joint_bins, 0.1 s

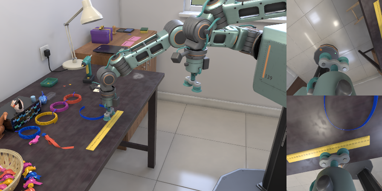R joints 104 10 -7 47 -8 -57 40, 709 -370 44, 0 0 -100, -70 -71 0, 40. L joints 141 -10 48 78 47 -58 2, 530 -35 290, 0 0 -100, 0 -100 0, 40. Torso joints 582. Camera 1028 607 673, -40 -80 -46, -89 45 0

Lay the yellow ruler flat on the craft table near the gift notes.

122 129 130 122 128 126 128 255 128 128 128 128 128 128 128 255 128
